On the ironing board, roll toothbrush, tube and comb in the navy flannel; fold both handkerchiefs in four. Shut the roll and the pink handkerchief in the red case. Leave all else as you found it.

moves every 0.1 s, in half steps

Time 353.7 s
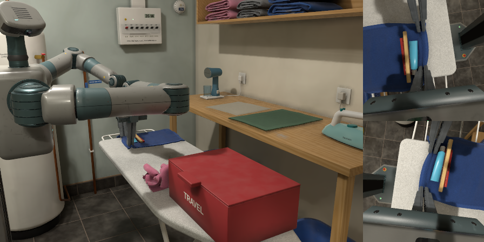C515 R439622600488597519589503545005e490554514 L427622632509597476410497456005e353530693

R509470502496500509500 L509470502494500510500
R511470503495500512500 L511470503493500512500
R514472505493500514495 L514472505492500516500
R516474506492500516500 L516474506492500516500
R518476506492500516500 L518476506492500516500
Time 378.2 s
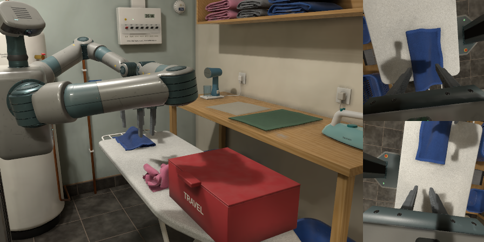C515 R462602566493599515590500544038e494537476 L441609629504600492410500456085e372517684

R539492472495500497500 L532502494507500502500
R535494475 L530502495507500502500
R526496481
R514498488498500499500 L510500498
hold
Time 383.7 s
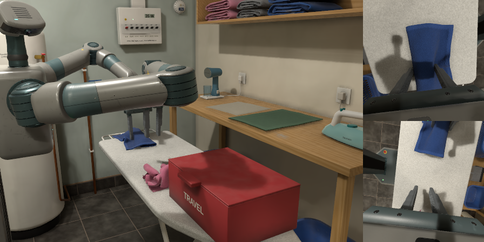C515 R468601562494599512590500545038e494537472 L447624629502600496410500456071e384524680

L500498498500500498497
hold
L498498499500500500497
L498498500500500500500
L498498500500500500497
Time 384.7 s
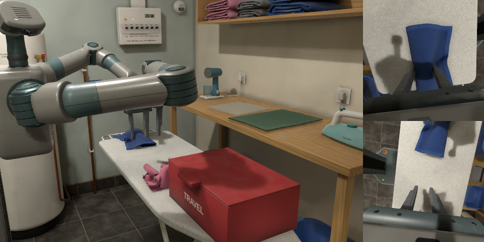C515 R468601562494599512590500545038e494537472 L447624629502600495410500456058e384524681

L500500498502500500497
hold
L498500499500500500497
L498498500
L498498500500500500497
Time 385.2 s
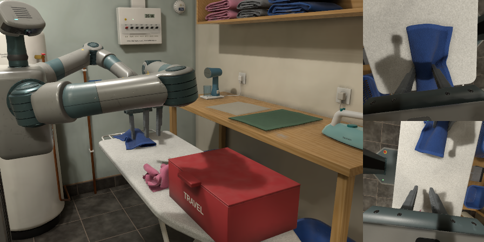C515 R468601562494599512590500545038e494537472 L447624629502600496410500456054e384524681

hold
L498498499500500500497
hold
L498500499500500500497
hold
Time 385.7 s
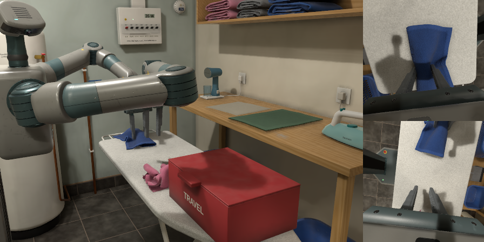C515 R468601562494599512590500545038e494537472 L447624629502600495410500456049e384524681

L498500499500500500497
hold
L498500499500500500497
hold
L498498500500500500497
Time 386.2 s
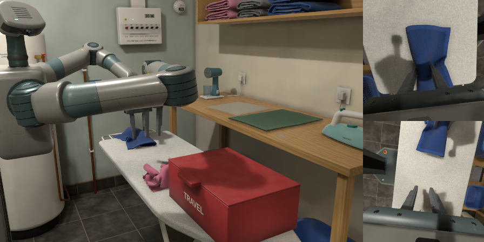C515 R468601562494599512590500545038e494537472 L447624629502600495410500456045e384524681

hold
L498498500500500500497
hold
L498498499500500500497
hold
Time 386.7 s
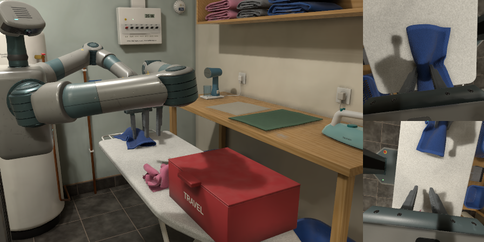C515 R468601562494599512590500545038e494537472 L447624629502600495410500456041e384524681

L498500499500500500497
hold
L498500499500500500497
hold
L498500499500500500497
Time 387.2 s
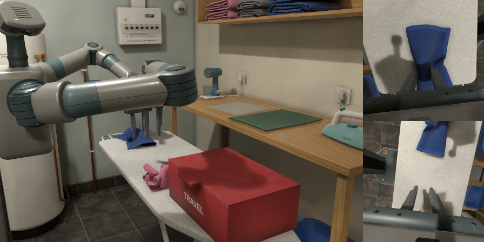C515 R468601562494599512590500545038e494537472 L447624629502600495410500456040e384524681

hold
L498500499500500500497
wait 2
L498496499500500500497
L498490499
L498482499e499486496
L498474500502502500497
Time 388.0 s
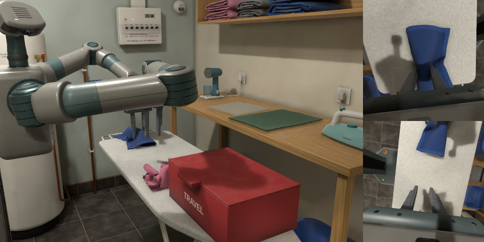C515 R468601562494599512590500545038e494537472 L447623629502600495410500456039e384524681

L498464499502506500500
L500458498502512500497
L499456496502516500500
L501454496502518500500
L501454494500520500500
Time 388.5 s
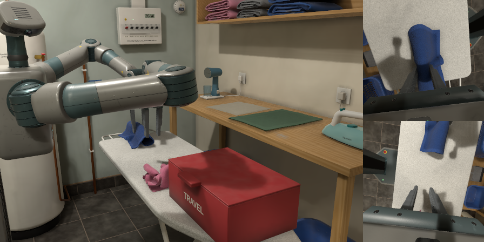C515 R468601562494599512590500545038e494537472 L447616629502600496407501463039e382519680

L501456494500520500500
L501456494502522500500
L501458494502526500497
L502466491502530500500
L502474491502534500500
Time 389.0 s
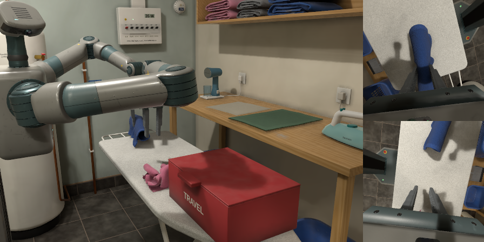C515 R468601562494599512590500545038e494537472 L448608628502600497402501478039e381516679

L502482491502536500500e510492491
L501486494502536500500
L502488493502536500497
L501490494500536500500
L502490493500536500500
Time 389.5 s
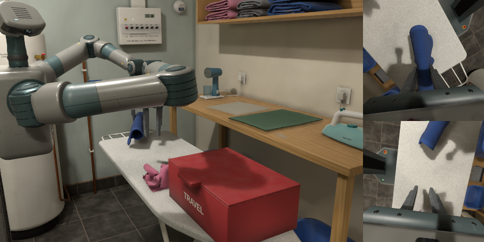C515 R468601562494599512590500545038e494537472 L448606626502600497400502503039e382515678

L501490494500536500500
L501490494502538500497
L500492492502538500500
L502492491502538500500
L502492491502536500497
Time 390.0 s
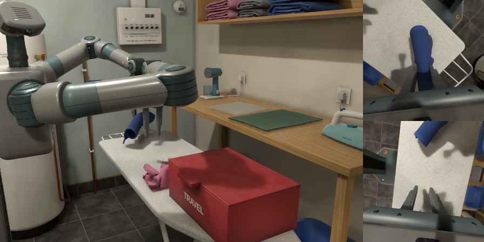C515 R468601562494599512590500545038e494537472 L449604625501600498404502528039e383516678

L502492493502536500500
L502492493502536500500e511500493
L502492493502536500500e511500493
L502492491500536500497e511500493
L502494491500538500500
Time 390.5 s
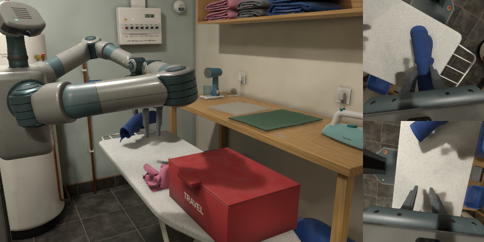C515 R468601562494599512590500545038e494537472 L450603624501600498414501551038e385516677

L502494491500538500500
L502496493502538500497
L502496493502536500500
L501496494502536500497
L502496491502536500500
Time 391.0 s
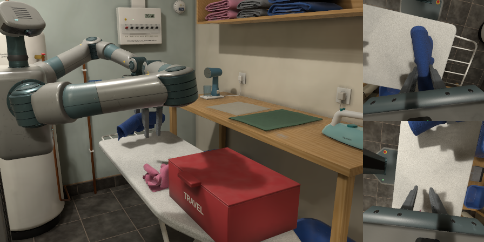C515 R468601562494599512590500545038e494537472 L450603623500600499428501569038e386517677

L502496491502536500500
L502496491502536500497
L502496493502534500500
L502496493500530500500e509502496
L501496496500524500497
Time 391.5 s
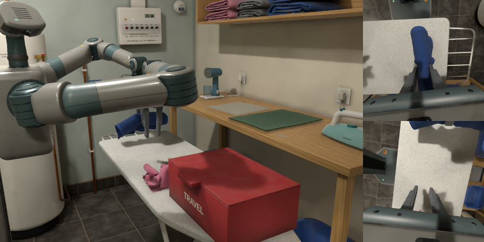C515 R468601562494599512590500545038e494537472 L451602621500600500448501586038e388518676

L501498496500518500500
hold
hold
L498498499502502500497
hold
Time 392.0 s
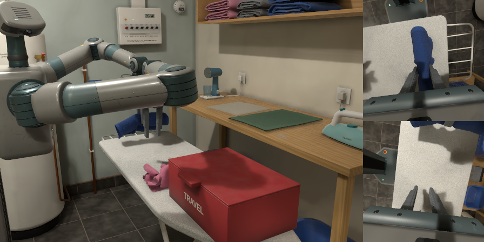C515 R468601562494599512590500545038e494537472 L452602621500600500455501589038e388518676

hold
L498496499500500500500
hold
hold
hold
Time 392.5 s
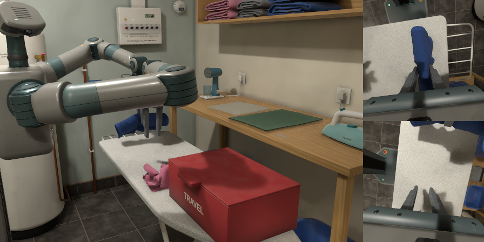C515 R468601562494599512590500545038e494537472 L452602621500600500455500590038e388518676

hold
hold
hold
hold
hold
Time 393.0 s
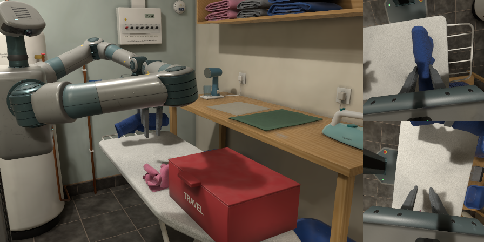C515 R468601562494599512590500545038e494537472 L452602621500600500455500590038e388518676

hold
hold
hold
hold
L498502499
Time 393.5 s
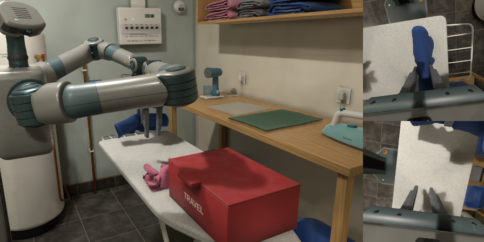C515 R468601562494599512590500545038e494537472 L452602621500600500455500590038e388518676

L498504499
L498510500498500499497
L498514500496500499500
L497518503493500498500
L497520503493500498500
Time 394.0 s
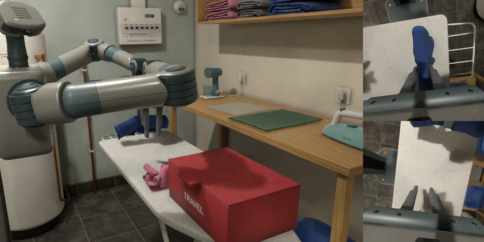C515 R468601562494599512590500545038e494537472 L452604621501600498455502590038e388520677

L495522503493500496500
L495522505493500496500
L493522506493500496500
L494522508491500496497
L492520510491500496500
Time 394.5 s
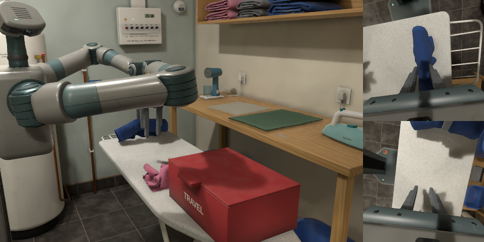C515 R468601562494599512590500545038e494537472 L451609622503600493456508589038e384525681

L491518513490500494500
L491516514490500494497
L490514517490500494500
L490512517491500496500
L490512517491500496497
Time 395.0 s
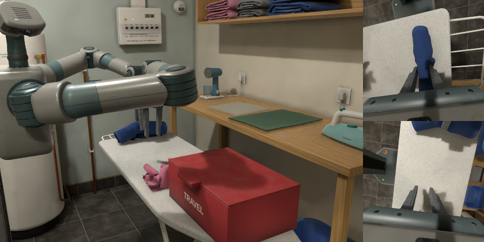C515 R468601562494599512590500545038e494537472 L449613625507599486456516588037e378530685

L490514517493500496500
L490514517492500494500
L490512517492500494500e467516516
L490512517491500496497
L489512515491500496500
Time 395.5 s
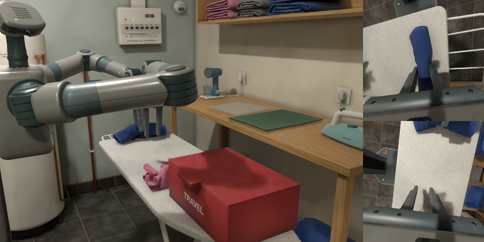C515 R468601562494599512590500545038e494537472 L448616629510597480457522587037e371534689

L489512515491500496500
L490512517491500496500
L490512517491500496497
L490512517493500496500
L488512517493500496500
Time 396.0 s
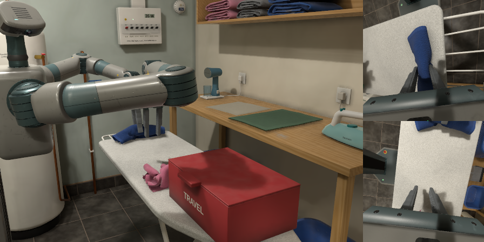C515 R468601562494599512590500545038e494537472 L446618632512596474457529586037e365538691

L489510515493500496500
L491508514493500496500
L493506512495500497497
L494506510
L495504505
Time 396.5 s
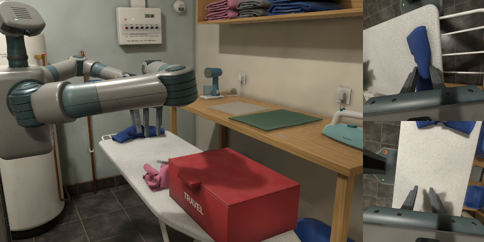C515 R468601562494599512590500545038e494537472 L444621635515594469458534584037e360541693

hold
hold
L498500499500500500500
hold
hold
hold
